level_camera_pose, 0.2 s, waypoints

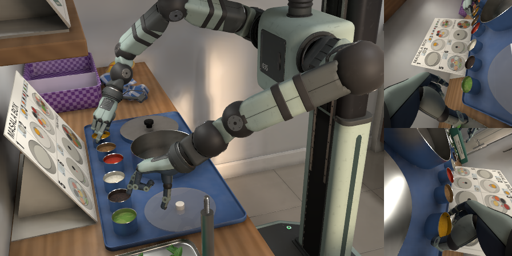R -302 617 1210, -34 94 1, -18 -5 -98, 35, tips 13 7 104, 12 71 105, 5 37 61, -9 34 54. L -118 544 775, -31 94 -15, 91 24 -35, 47, tips 13 2 104, 13 -80 105, 5 -36 62, -8 -34 55. Base. Camera 655, -2 44 90, 100 4 0
R425654553466594501482495402035t500500500i500500500m500500500r500500500 L471636444469594485591524465047t500500500i500500500m500500500r500500500 B500500500

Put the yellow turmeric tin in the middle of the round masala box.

R425654552466594501482495402020t501511500i501489500m500500497r500500498 L471636444469594485590524465047
